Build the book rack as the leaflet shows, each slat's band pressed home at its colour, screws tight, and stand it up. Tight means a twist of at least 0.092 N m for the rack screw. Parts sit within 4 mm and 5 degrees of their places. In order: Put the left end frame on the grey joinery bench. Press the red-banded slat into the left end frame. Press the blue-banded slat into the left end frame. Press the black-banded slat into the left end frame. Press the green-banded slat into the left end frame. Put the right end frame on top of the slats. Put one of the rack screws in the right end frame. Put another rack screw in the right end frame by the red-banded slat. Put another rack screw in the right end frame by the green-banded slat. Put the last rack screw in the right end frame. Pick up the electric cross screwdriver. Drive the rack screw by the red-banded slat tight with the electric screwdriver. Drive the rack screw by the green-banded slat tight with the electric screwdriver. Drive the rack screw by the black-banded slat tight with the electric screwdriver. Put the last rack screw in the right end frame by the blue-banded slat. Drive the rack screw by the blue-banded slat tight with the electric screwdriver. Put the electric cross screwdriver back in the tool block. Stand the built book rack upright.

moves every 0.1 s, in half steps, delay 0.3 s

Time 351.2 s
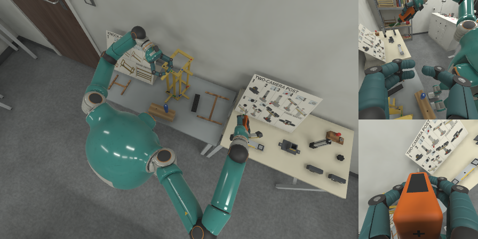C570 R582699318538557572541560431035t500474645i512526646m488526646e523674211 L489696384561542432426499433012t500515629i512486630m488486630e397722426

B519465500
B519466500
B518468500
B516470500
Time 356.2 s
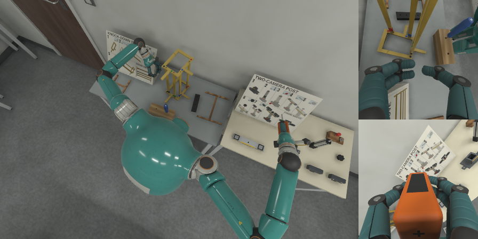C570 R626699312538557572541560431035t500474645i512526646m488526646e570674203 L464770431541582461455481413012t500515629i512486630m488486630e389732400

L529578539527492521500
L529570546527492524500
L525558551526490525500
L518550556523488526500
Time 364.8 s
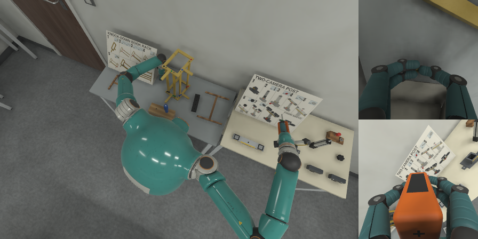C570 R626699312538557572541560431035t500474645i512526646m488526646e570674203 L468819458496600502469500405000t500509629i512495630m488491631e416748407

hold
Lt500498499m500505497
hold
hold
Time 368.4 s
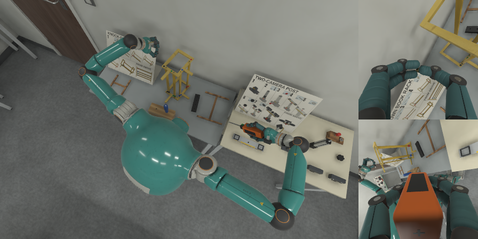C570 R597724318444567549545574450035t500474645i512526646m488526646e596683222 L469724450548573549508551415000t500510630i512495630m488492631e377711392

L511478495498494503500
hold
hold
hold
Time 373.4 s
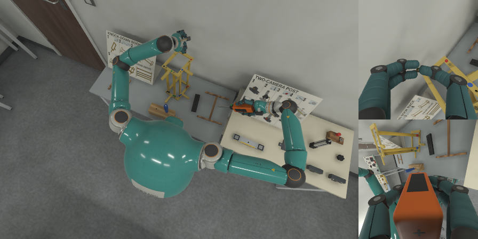C570 R585724352431567528558574468035t500474645i512526646m488526646e615684262 L506700440541562567524563426000t500510630i512494630m488492631e420705402

B499495567
B499495561
B499496553
Lm500505497 B499497545
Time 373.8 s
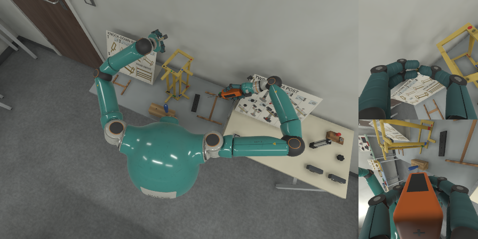C570 R570724373426567511564574482035t500474645i512526646m488526646e621684292 L473700441524562574541563434000t500510630i512494630m488491631e399705383

B499498535
B499498524
B500499513
hold
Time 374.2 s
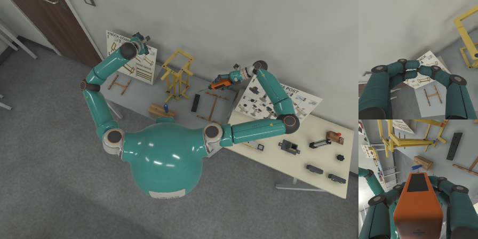C570 R557724386425567499566574493035t500474645i512526646m488526646e620684315 L449700436511562577552563442000t500510630i512495630m488491631e386705367

hold
hold
hold
hold
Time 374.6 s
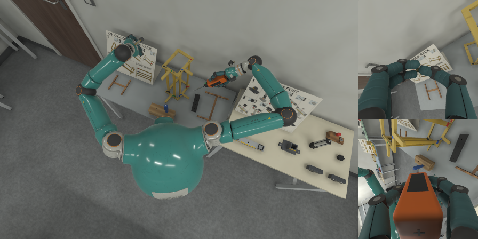C570 R552724389425566495567574497035t500474645i512526646m488526646e619684321 L443700434507562578554563444000t500510630i512495630m488491631e383705362

hold
hold
L523506491505502496500
L549514482508504491500
L567522476511506488500
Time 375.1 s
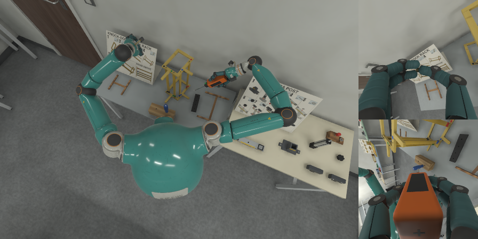C570 R552724389425566495567574496035t500474645i512526646m488526646e619684321 L443700434507563578554563444000t500510630i512495630m488491631e383705362

L581524473513506487500
L592528469515506486500
L596530466517508482500
L596530466519508484500e543538515
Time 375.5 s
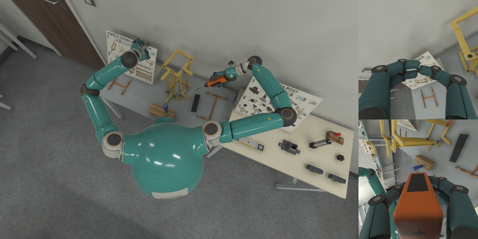C570 R552724389425566495567574496035t500474645i512526646m488526646e619684321 L455704430514556582557563447000t500510630i512495630m488491631e385709363

L596530466517508485500e549536517
L596528466516508484500e556538514
L595530468516508484500e560544512
L588526471517508482500e556542507
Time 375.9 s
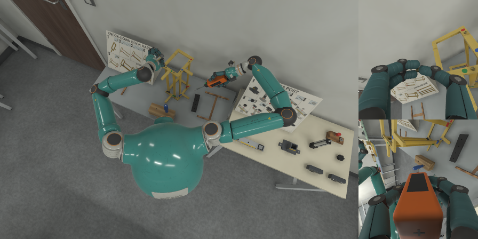C570 R552723389425567495567574497035t500474645i512526646m488526646e619684321 L476710423524543587561563452000t500510630i512495630m488491631e395718368

L579532474516508484500e549544502
L561530479512506489500e540536498
L542534485506502495500
L522536493502502497500
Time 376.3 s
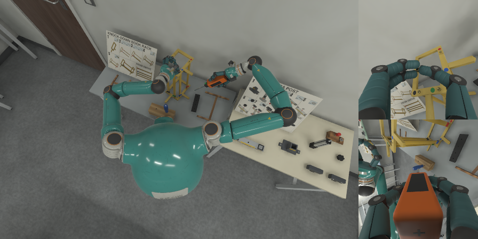C570 R552724389425567495567574496035t500474645i512526646m488526646e619684321 L497716417534528590566560456000t500510630i512495630m488491631e407727370

L508538498
L500524500
hold
hold
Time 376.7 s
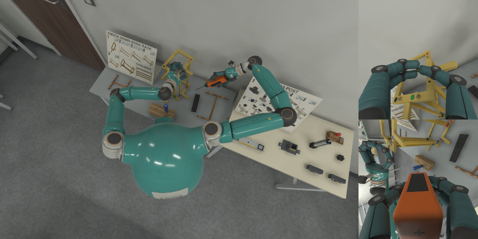C570 R552724389425566495567574496035t500474645i512526646m488526646e619684321 L505723414537523590568560457000t500510630i512495630m488491631e414734370

hold
hold
L500510500
L500520500e497506498
L500522500
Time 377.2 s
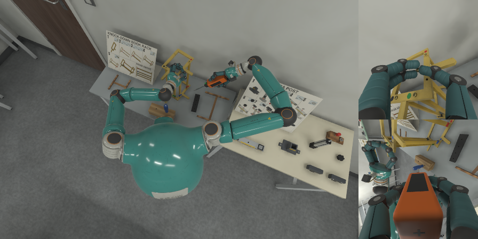C570 R552724389425566495567574496035t500474645i512526646m488526646e619684321 L505726414537523590568560457000t500510630i512495630m488491631e413736369

L498518499
L498512499
hold
hold
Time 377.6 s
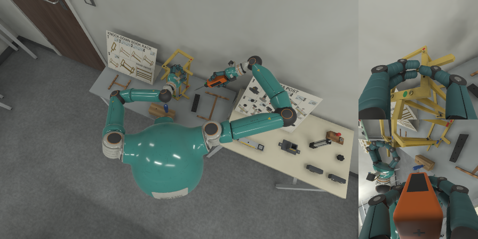C570 R552724389425566495567574496035t500474645i512526646m488526646e619684321 L505729414537523590568560457000t500510630i512495630m488491631e413738368

hold
L499500502
L499502502
L500504500
L500506500
L500504500
L500504500
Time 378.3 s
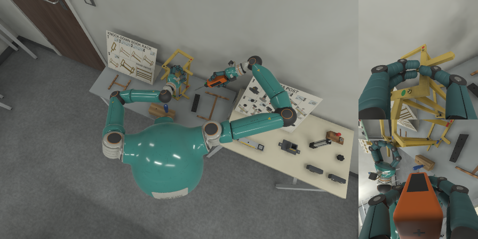C570 R552724389425566495567574496035t500474645i512526646m488526646e619684321 L505731415537523590568560457000t500510630i512495630m488491631e412739368

hold
hold
hold
hold
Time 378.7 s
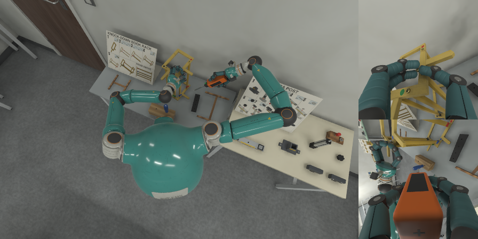C570 R552724389425566495567574496035t500474645i512526646m488526646e619684321 L505732415537523590568560457000t500510630i512495630m488491631e412740367

L500502500
L500504500
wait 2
Lt500499500m500503498
Lt500501500m500501500
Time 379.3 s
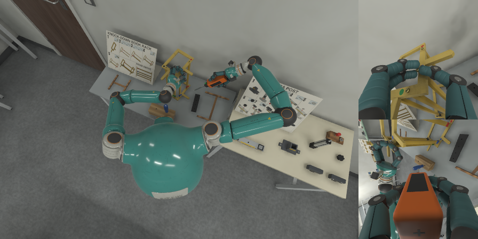C570 R552724389425566495567574496035t500474645i512526646m488526646e619684321 L505732415537523590568560457000t500509630i512495630m488491631e412740367

Lt500502500i500498500m500499500
Lt500504500i500497500m500497500
Lt500505500i500493500m500494499
Li500493501
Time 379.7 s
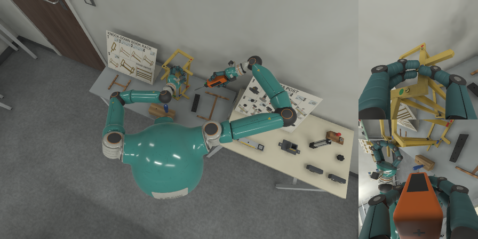C570 R552724389425566495567574496035t500474645i512526646m488526646e619684321 L505732415537523590568560457000t500509630i512495630m488491632e412740367

Lm500497499
Lm500499500
hold
hold
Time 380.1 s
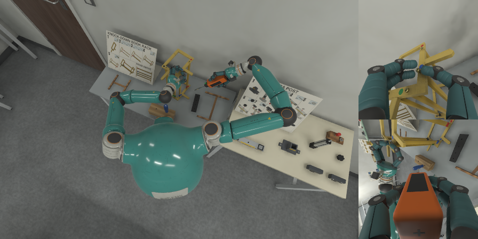C570 R552724389425566495567574496035t500474645i512526646m488526646e619684321 L505732415537523590568560457009t500514630i512489630m488487631e412740367

L495496487
L489490473
L485480465e496490502
L482470459e497484505
L481458453e502480508
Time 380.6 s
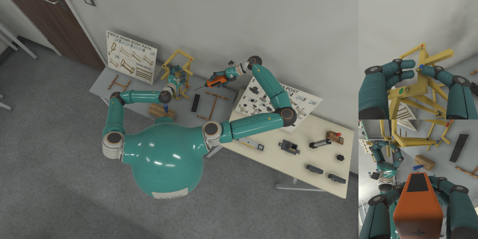C570 R552724389425566495567574496035t500474645i512526646m488526646e619684321 L505732414537523590568560457012t500515630i512487630m488486631e412740367

L480452452e508476510
L482456459e509478508
L487466469
L494484484
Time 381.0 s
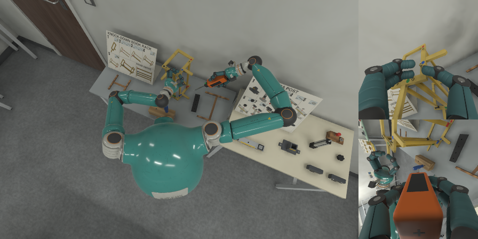C570 R552724389425566495567575496035t500474645i512526646m488526646e619684321 L501726404537523590568560457012t500515630i512487630m488485631e411737368

hold
Rt500532486i500472489 L500498500
hold
hold
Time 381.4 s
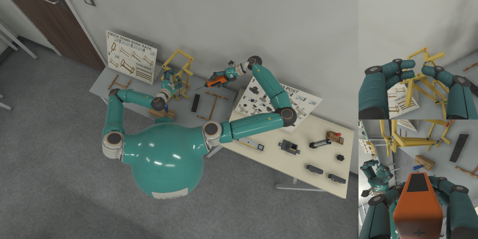C570 R552724389425566495567574496035t500474645i512526646m488526646e619684321 L498718398537523590568560457012t500515630i512487630m488485631e412734369

hold
Lt500503502i500497502m500498502
Lt500515512i500485512m500486511
Lt500536518i500463518m500464518
Lt500551513i500451513m500452513
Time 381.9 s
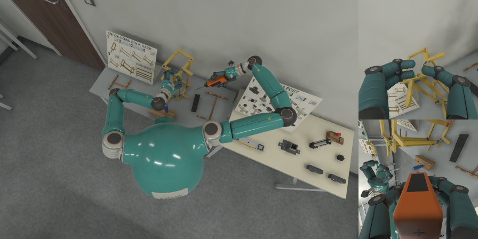C570 R552724389425566495567574496035t500474645i512526646m488526646e619684321 L498718398537523590568560457012t500515630i512486630m488485631e413734369

Li500457504m500457504
Lt500525498
Lt500511498i500488498m500488498
Lt500506498
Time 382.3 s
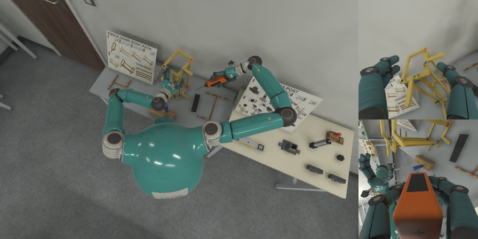C570 R552724389425566495567574496035t500474645i512526646m488526646e619684321 L498718398537523590568560457096t500558649i512444649m488445649e413734369

Lt500502499
Lt500492500i500508500m500508500
Lt500488500i500512500m500512500
Lt500489499i500511499m500511499
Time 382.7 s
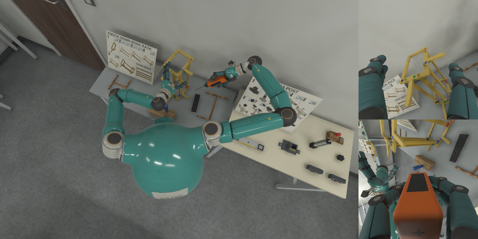C570 R552724389425566495567574496035t500474645i512526646m488526646e619684321 L498718398537523590568560457126t500574646i512426647m488426647e413734369

Lt500492499i500510499m500510499
Lt500494500i500511500m500511500
Lt500494500i500512500m500512500
Lt500494500i500512500m500512500
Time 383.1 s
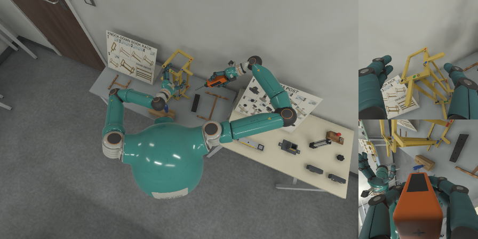C570 R552724389425566495567574496035t500474645i512526646m488526646e619684321 L498718398537523590568560457106t500562646i512439647m488439647e413734369

Lt500493500i500512500m500512500
Lt500493500i500512500m500512500
Lt500492500i500512500m500512500
Lt500491500i500512500m500512500
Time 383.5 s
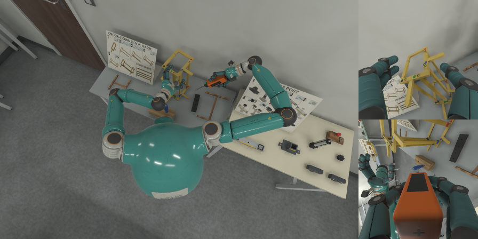C570 R552724389425566495567574496035t500474645i512526646m488526646e619684321 L498718398537523590568560457085t500555646i512453647m488453647e413734369

Lt500491500i500510500m500506500
Lt500491500i500505500m500505500
Lt500489500i500504500m500504500
Lt500488500i500502500
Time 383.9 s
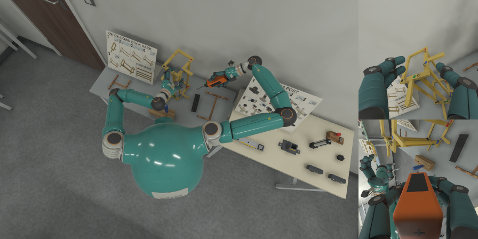C570 R552724389425566495567574496035t500474645i512526646m488526646e619684321 L498718398537523590568560457061t500545646i512467647m488467647e413734369

Lt500492499i500508499m500507499
Lt500497500i500501500m500501500
Lt500498500i500499500
hold
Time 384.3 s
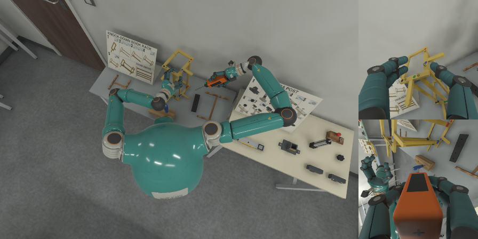C570 R552724389425566495567574496035t500474645i512526646m488526646e619684321 L498718398537523590568560457043t500532646i512472647m488471647e413734369

hold
L505494511504502498500
L514482529512504496500
L523468547519508494500
L529458564525514493500e475488497
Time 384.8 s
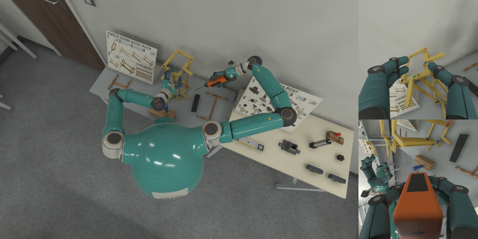C570 R552724389425566495567574496035t500474645i512526646m488526646e619684321 L498718398537522590568560457040t500529646i512472647m488472647e413734369

L527456570529518493500e470484498
L523454569531518497500e471486497
L518458566533518501500e473488496
L513460562535520502500e473486496
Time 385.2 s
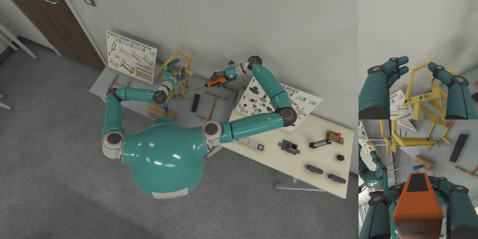C570 R552723389425566495567575497035t500474645i512526646m488526646e619684321 L504710410544507589568563462040t500529646i512472647m488472647e410733369

R494492505498498496500 L506472558533520505500
R481478516494492491500 L501476552530520509500
R470464530492486487500 L496482548530520513500
R459454542488482482500 L491494545528518516500
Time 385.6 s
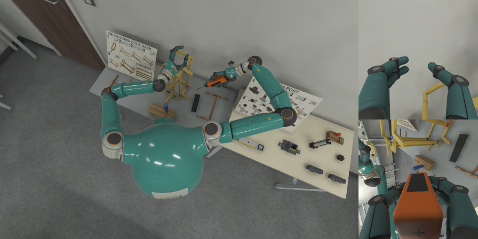C570 R552724389426567495567574496035t500474645i512526646m488526646e619684321 L508701424556486581562572469040t500529646i512472647m488472647e404729369

R453450548487482477500 L486502539526518518500
R448448551490484472500 L481508535525520520500
R442446550494488467500 L477516530523520523500
R434442547499492466500e408460595 L472524527519520525500
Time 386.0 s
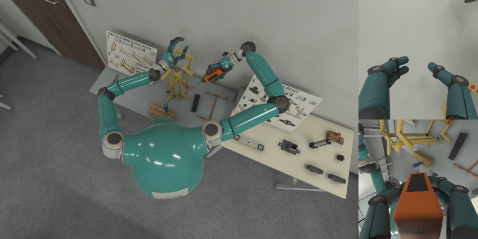C570 R545715396435574482575566499035t500474645i512526646m488526646e615685336 L507698434569477568549584478040t500529646i512472647m488472647e399727368

R430442542505496465500 L467530523516520526500
R426442537508498464500 L461536522515518527500
R424446530511502466500 L456546518513518531500
R425450521515506467500 L450548516510518531500
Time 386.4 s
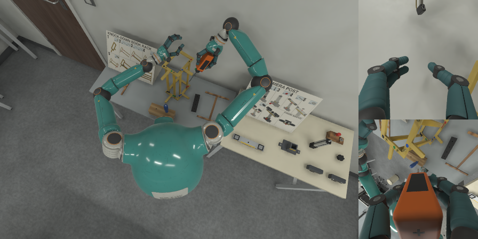C570 R532704407457587475589545504035t500474645i512526646m488526646e598681361 L502702440582481553530595487040t500529646i512472647m488472647e394726366

R428454513517508468500e408436510 L442552514506518531500e480482494
R431462508519510469500e416432491 L436556509503518531500
R439472504520510475500e426444488 L431558506500518532500
R450484502518510478500e444464490 L434556504499518533500
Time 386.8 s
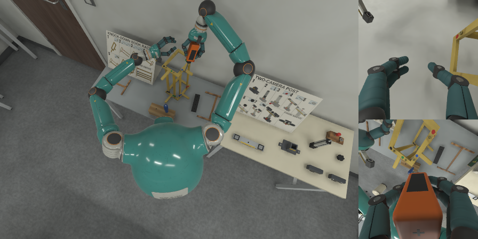C570 R516693413480597484598520504035t500474645i512526646m488526646e575670372 L491713444591497540506600493040t500529646i512472647m488472647e389722365

R468504500513506485500e468484497 L453550504498514528500
R486524500e497500501 L481542506496510519500
R499528502e511508502 L510534510498506511500
R503512499 L532520510
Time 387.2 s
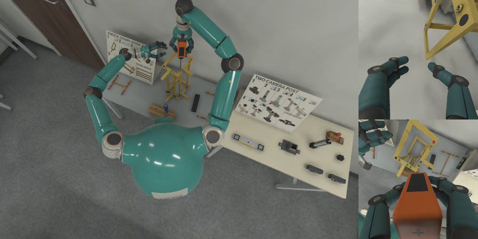C570 R504688414498600497600501498035t500474645i512526646m488526646e559658370 L477726445594519528482598494040t500529646i512472647m488472647e386717363

L532512507
hold
R498498499
L500500500
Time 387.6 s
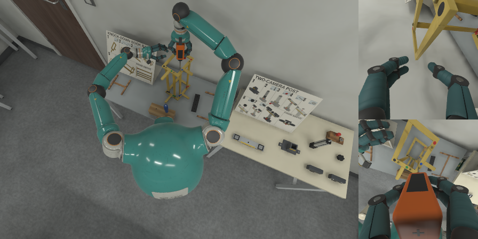C570 R504693414500600499600500498035t500474645i512526646m488526646e559659371 L480733447594526524475597494040t500529646i512472647m488472647e390717366

hold
hold
hold
L517504504t500496500i500504500m500504500
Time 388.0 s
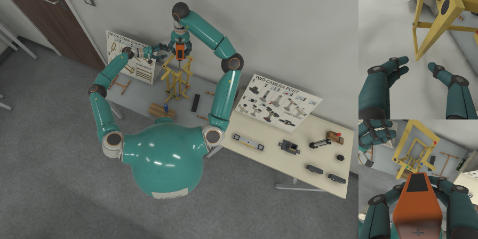C570 R503693414500600499600500498035t500474645i512526646m488526646e559658371 L480733447594526524475597494040t500529646i512472647m488472647e391717366

L533510508501502503500t500493498i500505499m500506499
L539512510t500497500i500503500m500503500
L538510509t500492498i500506499m500506499
L534510507t500501501i500500501m500500501
L532508507
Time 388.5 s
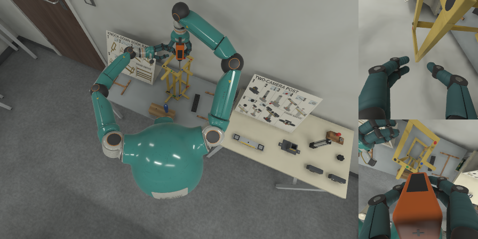C570 R503693414500600499600500498035t500474645i512526646m488526646e559658371 L484734448594526524474596494033t500525645i512475646m488475647e395717368

L529508508m500498500
L527508506i500499500
L515504503
L504500501
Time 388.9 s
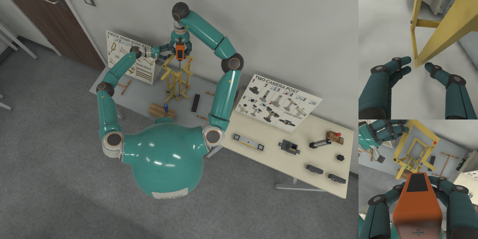C570 R503693414500600499600500498035t500474645i512526646m488526646e559658371 L492736450594527523474596494029t500523645i512477647m488477647e402718370

hold
hold
Lt500496500i500505500m500504500
Lt500495500
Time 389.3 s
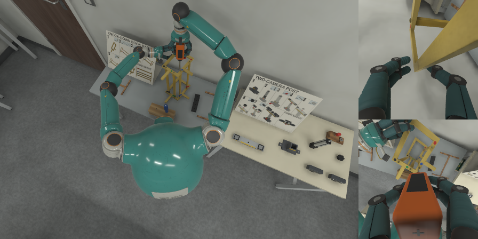C570 R503693414500600499600500498035t500474645i512526646m488526646e559658371 L495737451593527523474596494031t500525646i512476647m488476646e405719371

Lt500495500i500505500m500504500
Lt500495500i500506500m500504500
Lt500495500i500506500m500504500
Lt500495500i500506500m500504500
Lt500495500i500506500m500504500
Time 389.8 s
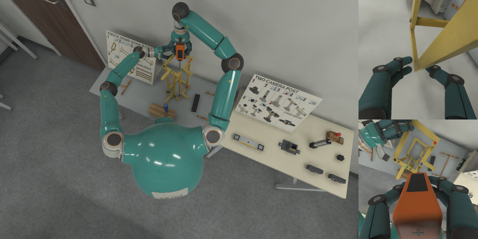C570 R503693414500600499600500498035t500474645i512526646m488526646e559658371 L495737451593527524474596494023t500520646i512480647m488480646e405719371

Lt500495500i500506500m500504500
L500500500t500499500i500506500m500504500
Li500501499m500504500
Lm500504500
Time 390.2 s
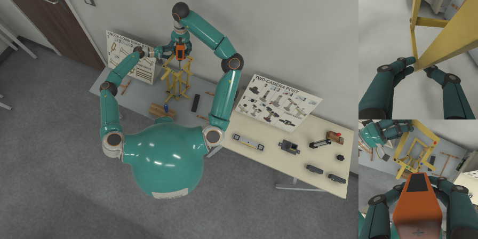C570 R503693414500600499600500498035t500474645i512526646m488526646e559658371 L495737451593527524474596494012t500515646i512487647m488484646e405719371

Lt500500499m500505500
Lt500492497i500506498m500504498
Lt500480491i500516494m500513494
Lt500469482i500524488m500522488
Lt500468480i500526486m500524487
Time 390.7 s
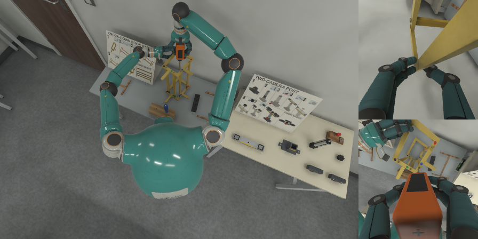C570 R503693414500600499600500498035t500474645i512526646m488526646e559658371 L495737451593527524474596494009t500515646i512489647m488489647e405719371

Lm500524487
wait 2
R504506498
R507512497501502498500
R506510499
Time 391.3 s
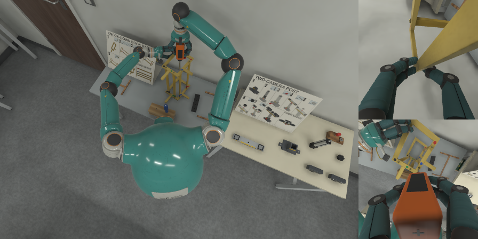C570 R503693414500600499600500498035t500474645i512526646m488526646e559658371 L495737451593526524474596494003t500511645i512492646m488490646e405719371

R501502498500500500500
hold
hold
R500498500
